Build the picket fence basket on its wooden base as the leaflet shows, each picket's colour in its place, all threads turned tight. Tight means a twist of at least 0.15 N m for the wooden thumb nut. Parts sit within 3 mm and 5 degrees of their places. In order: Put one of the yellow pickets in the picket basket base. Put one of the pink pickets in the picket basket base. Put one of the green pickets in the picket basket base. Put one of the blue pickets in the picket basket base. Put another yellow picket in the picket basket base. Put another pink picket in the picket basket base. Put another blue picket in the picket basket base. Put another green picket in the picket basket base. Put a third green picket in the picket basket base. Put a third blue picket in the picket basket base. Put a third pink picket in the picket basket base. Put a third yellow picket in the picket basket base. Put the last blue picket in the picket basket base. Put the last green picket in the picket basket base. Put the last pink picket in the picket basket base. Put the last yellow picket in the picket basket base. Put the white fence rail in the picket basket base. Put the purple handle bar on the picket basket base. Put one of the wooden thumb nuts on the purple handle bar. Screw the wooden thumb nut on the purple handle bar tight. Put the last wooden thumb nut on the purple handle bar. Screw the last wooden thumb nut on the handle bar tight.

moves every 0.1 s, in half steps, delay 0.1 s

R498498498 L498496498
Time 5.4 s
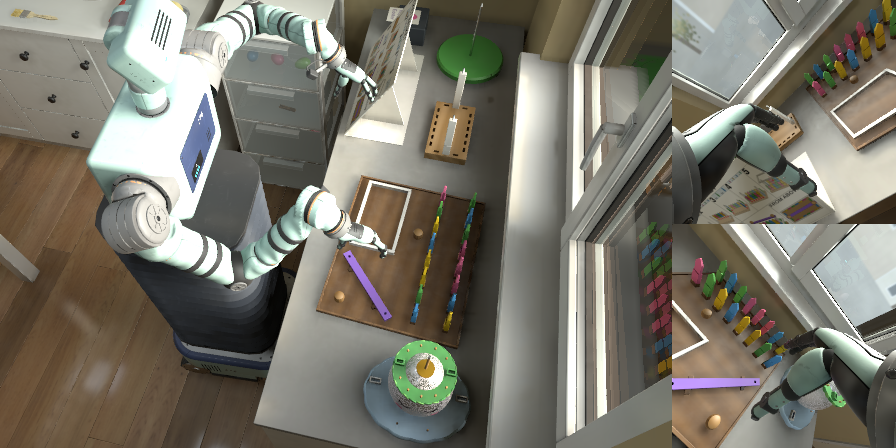C558 R512784413500600500599500483081t513490603i518589604m503590605e438791403 L511773524500600500401500516081t513510603i518411604m503410605e441753581

R498492498e505494478 L498490498e498462512
R498478498e512476440 L496478498e497398528
R496464498e518454414 L496464498e497362528
R496458496e520436401 L496458496e498360516
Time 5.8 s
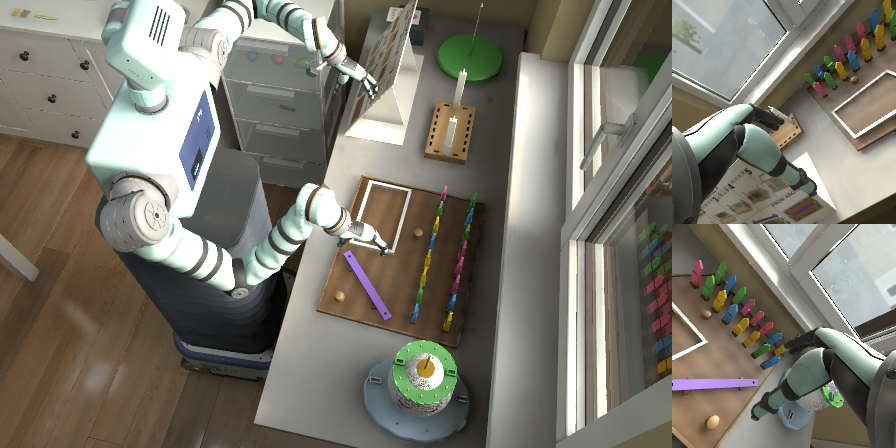C558 R513781413500600499599500483081t513490603i518589604m503590605e440789397 L511771524500600500401500516081t513510603i518411604m503410605e441742584

R496464496e520428401 L498462498e500378508
R498474498e512444434 L498472500e502404502
R498488498e503474474 L498486500e504434498
Le500466500
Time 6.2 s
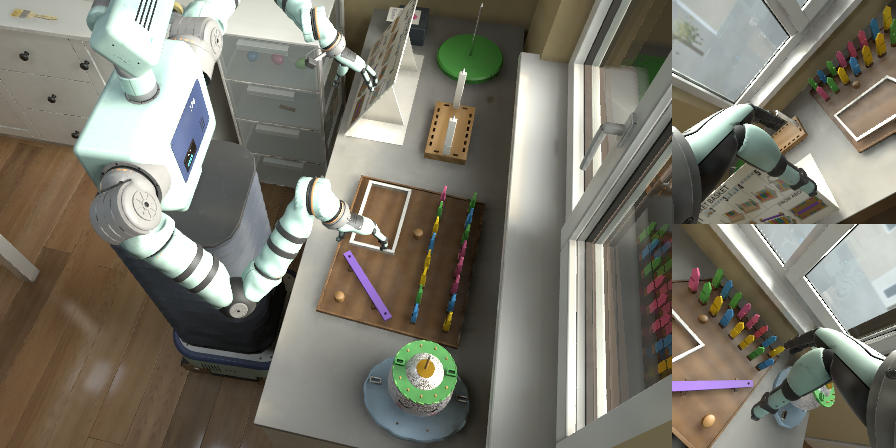C558 R512774412500600499599500483081t513490603i518589604m503590605e444775379 L510764524500600500401500516081t513510603i518411604m503410605e441715587

hold
hold
hold
R498496498
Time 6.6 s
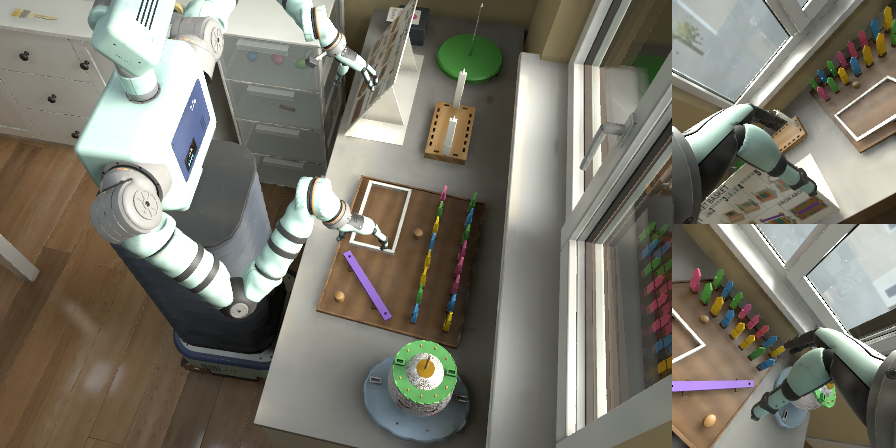C558 R512774413500600500599500484081t513490603i518589604m503590605e444775378 L511764525500600500401500516081t513510603i518411604m503410605e441711586

B499501497
B498503491
B496505484
B493508476
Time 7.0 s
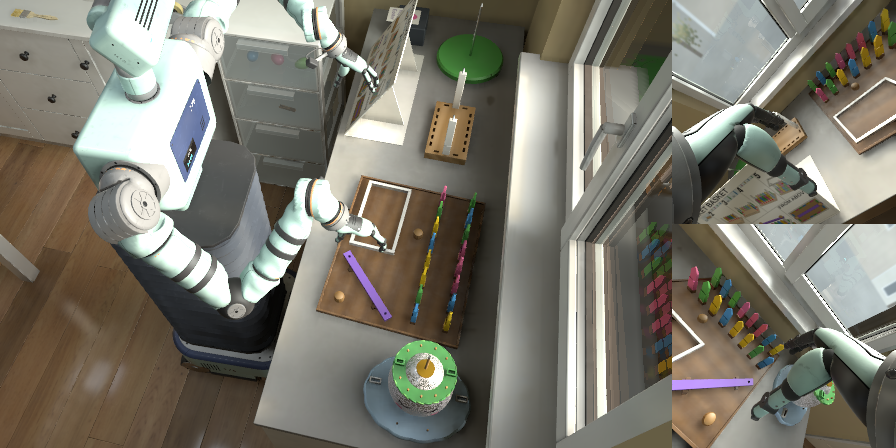C558 R511774411500600500598500482081t513490603i518589604m503590605e442775379 L511764523500600500402500518081t513510603i518411604m503410605e443711587

B491510469
B490512462
B488515456
B486517450
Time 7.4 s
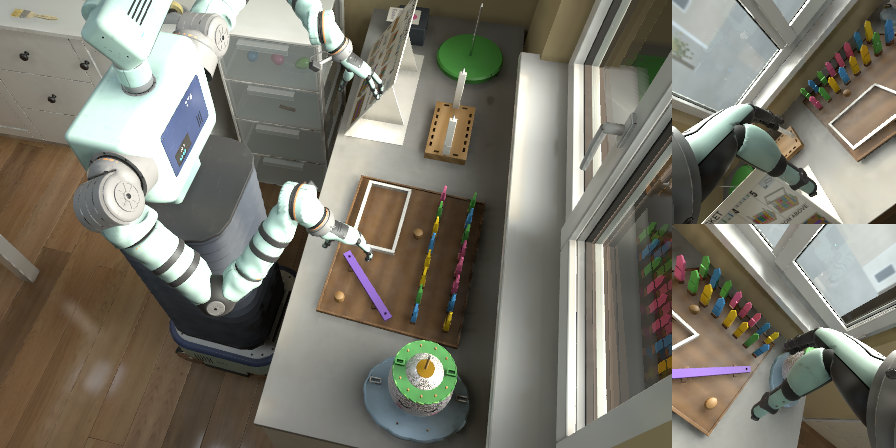C558 R503774406500600500596500471081t513490603i518589604m503590605e432775380 L514764517500600500404500528081t513510603i518411604m503410605e452710587

B485518444
B484520438
B483522434
B482524430
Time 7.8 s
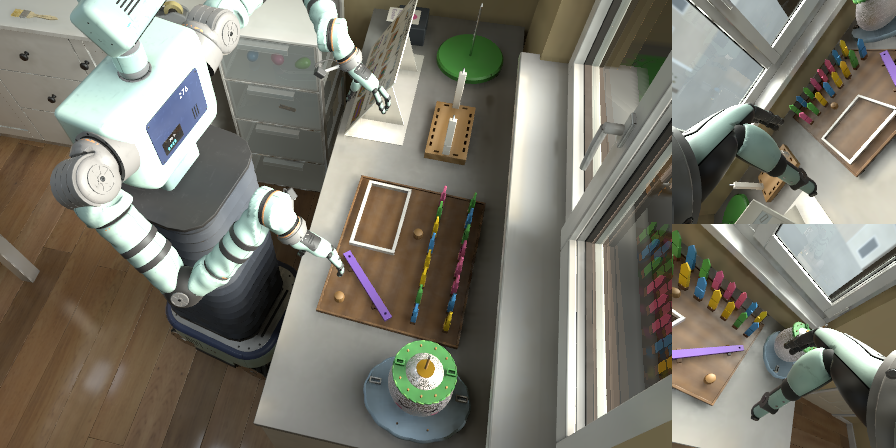C558 R487774399500600500589500455081t513490603i518589604m503590605e414775386 L519764506500600500411500545081t513510603i518411604m503410605e469711586

B481525426
B480526423
B480527421
B480527420
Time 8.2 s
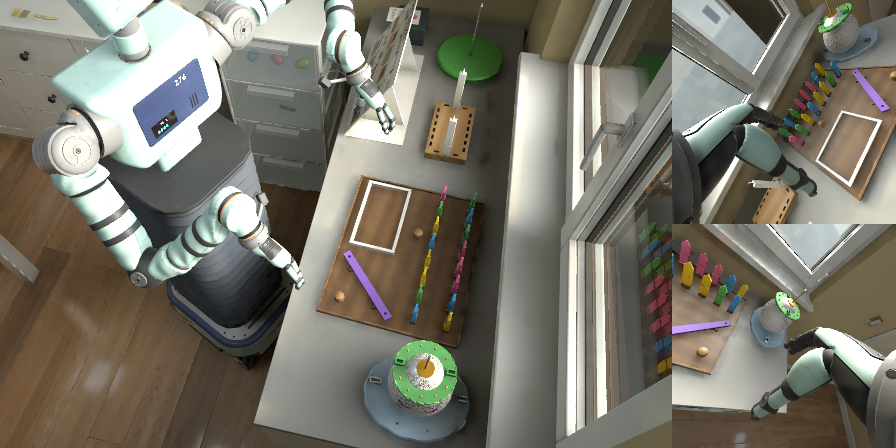C558 R466774394500600500576500435081t513490603i518589604m503590605e392775398 L521764491500600500424500565081t513510603i518411604m503410605e491711581

B479527419
B479527419
L497496500 B479527419
B480527420
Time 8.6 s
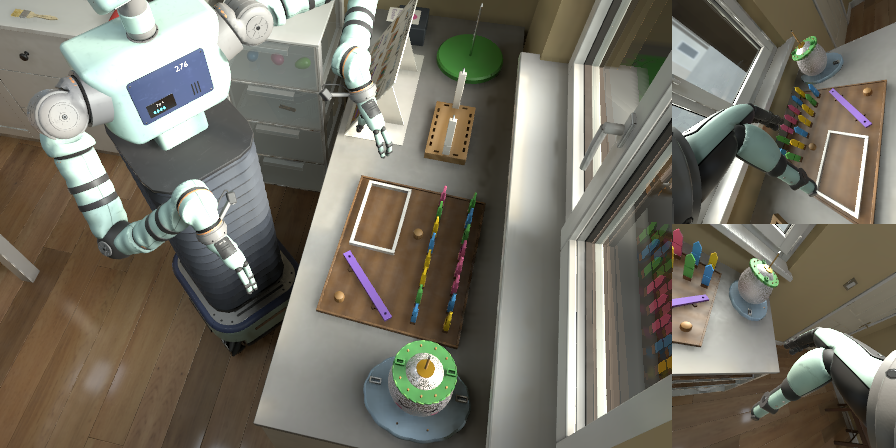C558 R442774394500600500558500418081t513490603i518589604m503590605e371775416 L520764474500600500442500582081t513510603i518411604m503410605e513711569

B480527423
B480526425
B481524428
B483522432
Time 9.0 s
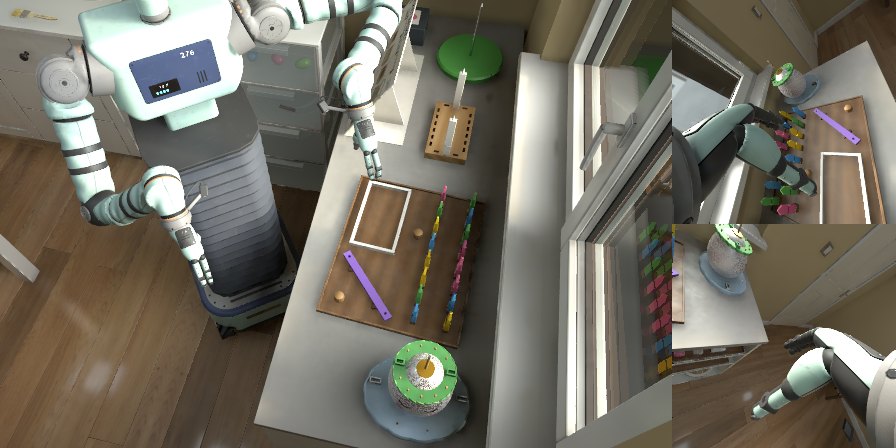C558 R420774401500600500537500407081t513490603i518589604m503590605e357775439 L515764460500600500463500593081t513510603i518411604m503410605e531711553

B484521436
B485520441
B486518447
B487516453
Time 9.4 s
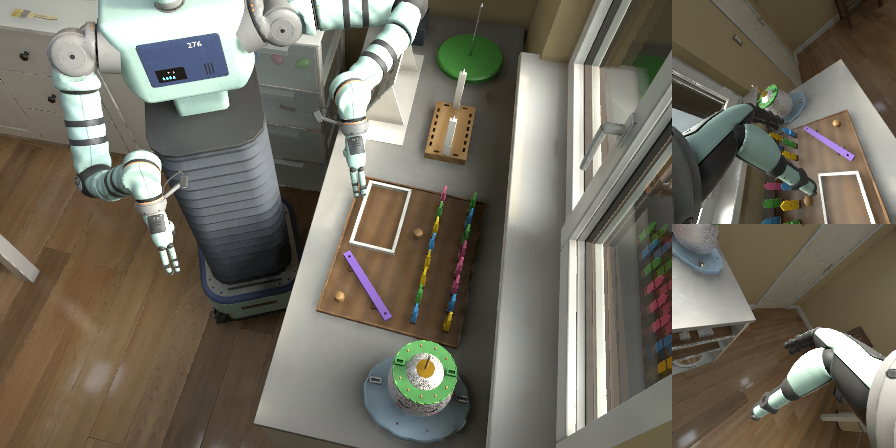C558 R404774409500600500518500402081t513490603i518589604m503590605e349775460 L508764449500600500482500598081t513510603i518411604m503410605e542711536

B489513459
B491511466
B493509473
B494507480
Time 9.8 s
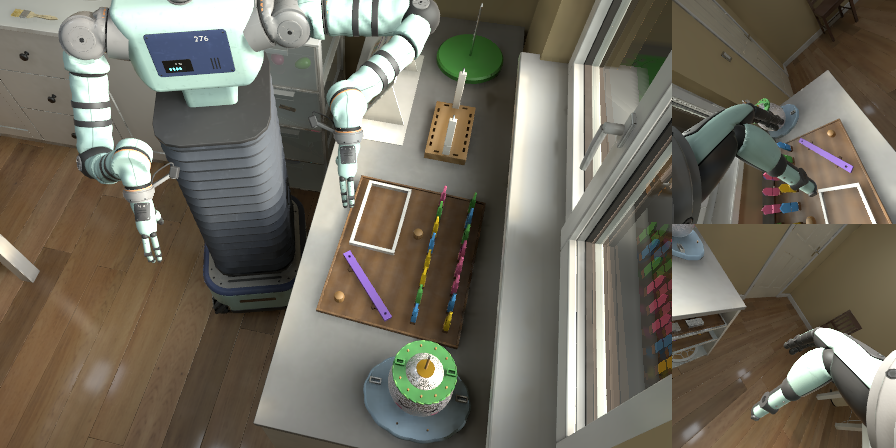C558 R396774415500600500507500400081t513490603i518589604m503590605e346775474 L504764443500600500493500600081t513510603i518411604m503410605e548711525

B496504487
hold
hold
hold
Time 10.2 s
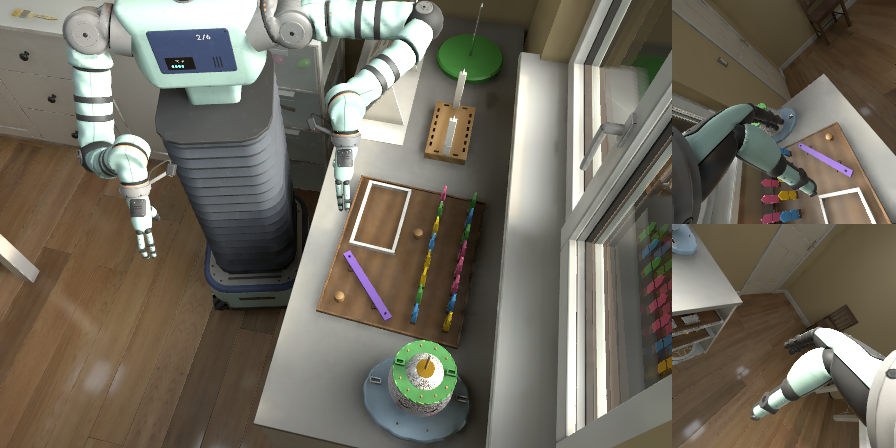C558 R393774418500600500503500400081t513490603i518589604m503590605e346775478 L502764441500600500497500600081t513510603i518411604m503410605e549711521

hold
hold
hold
E506500
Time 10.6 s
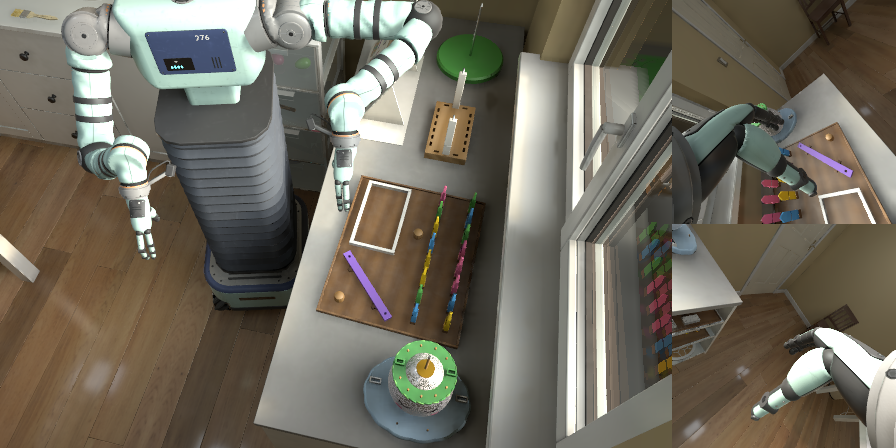C558 R392774418500600500503500400081t513490603i518589604m503590605e346775478 L502764441500600500497500600081t513510603i518411604m503410605e549711521

E525499
E555499
E588498
E616497
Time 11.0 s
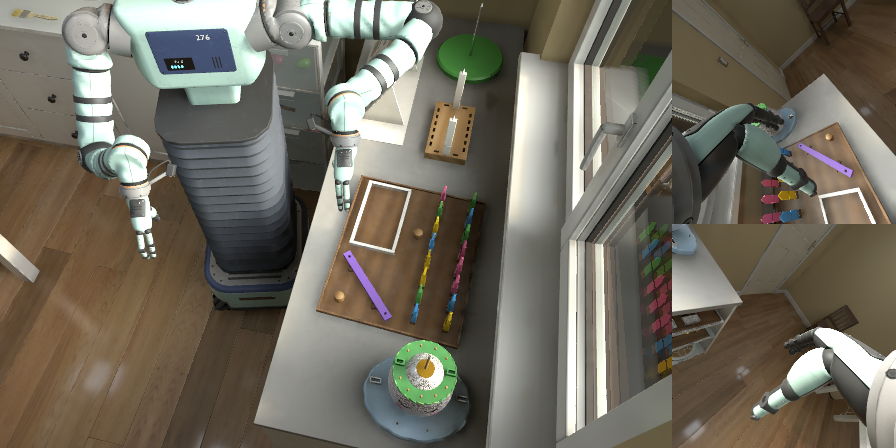C558 R392774418500600500503500400081t513490603i518589604m503590605e346775478 L502764441500600500497500600081t513510603i518411604m503410605e549711521

E636497
E645497
E642497
E627497
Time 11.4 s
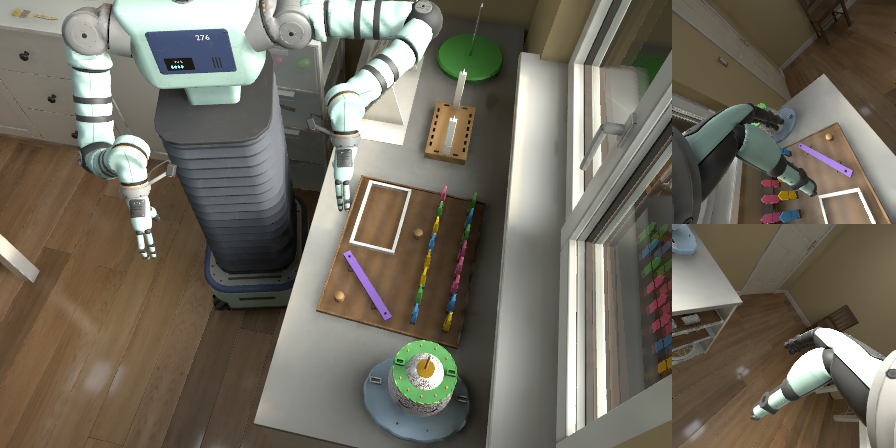C558 R393774418500600500503500400081t513490603i518589604m503590605e346775478 L502764441500600500497500600081t513510603i518411604m503410605e549711521

E602498
E568498
hold
hold
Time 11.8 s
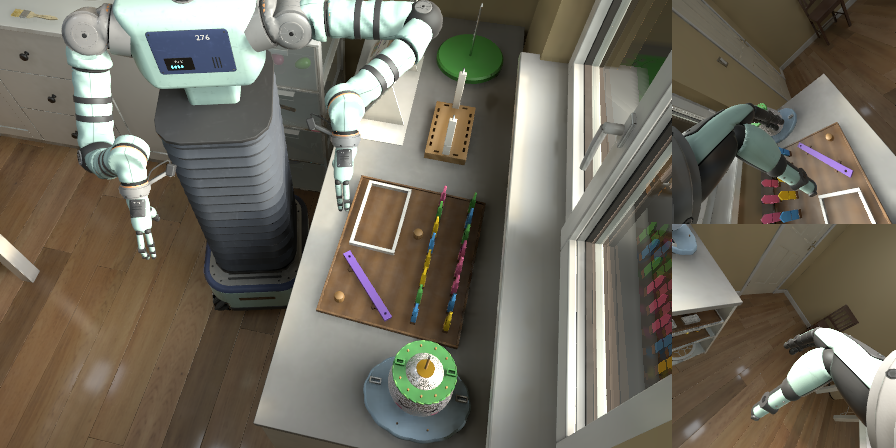C558 R392774418500600500503500400081t513490603i518589604m503590605e346775478 L502764441500600500497500600081t513510603i518411604m503410605e549711521

hold
hold
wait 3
L513500493500496498500t500495501i500505501m500506500
L534504485502488498500t500489501i500511501m500511500
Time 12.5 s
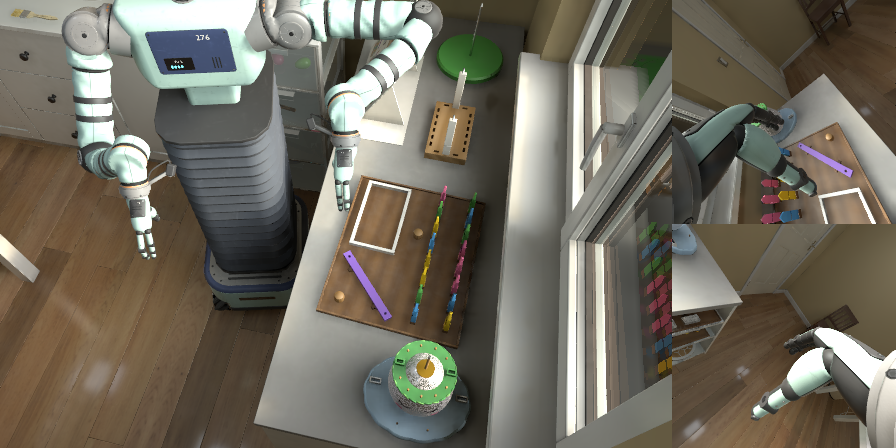C558 R392774418500600500503500400081t513490603i518589604m503590605e346775478 L502764441500600500497500600081t513510603i518411604m503410605e549711521

L554512476503480497500t500489501i500512501m500512500
L569522471503474495500t500488500i500511500m500512500
L577528475503470493500t500489500i500511500m500512500
L578530481504466491500t500489500i500511500m500512500
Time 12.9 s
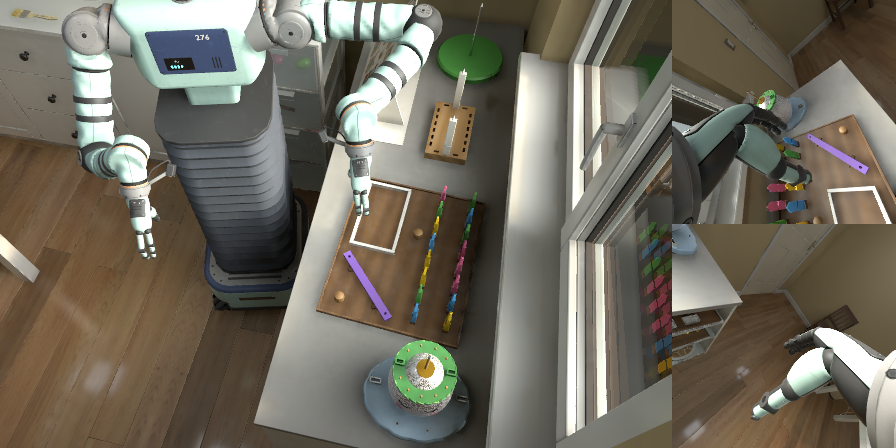C558 R392774418500600500503500400081t513490603i518589604m503590605e346775478 L513767436501600503483498599062t513498605i518424606m504423605e549713520

L574532490504464491500t500488500i500511500m500512500
L569532499505464493500t500489500i500510500m500507500
L565532509504464491500t500495500i500506500m500505500
L561534518504466491500t500497500i500504500m500504500
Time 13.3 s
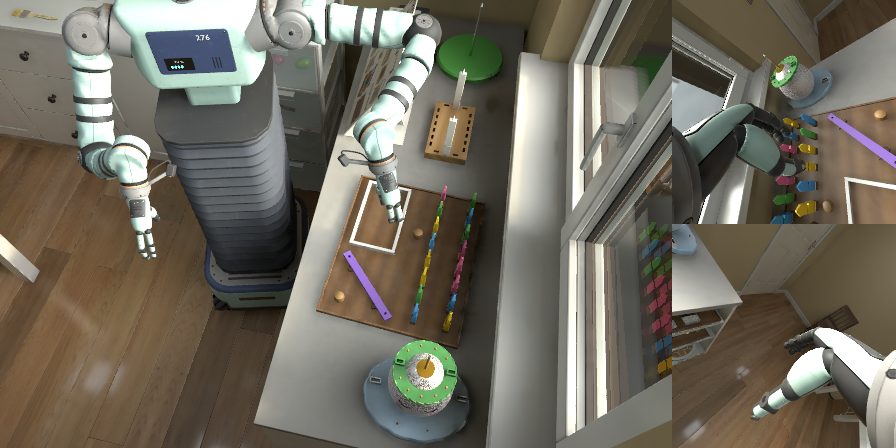C558 R393774418500600500503500400081t513490603i518589604m503590605e346775478 L531775433505600507458495590035t513485605i518438606m504437605e549718518

L557536527504466491500i500503499m500501499
L552538534504464491500t501489498i500508498m500504499
L547540537504464491500t500498500i500501500m500501500
L544542542505464493500t500491498i500504499m500504500
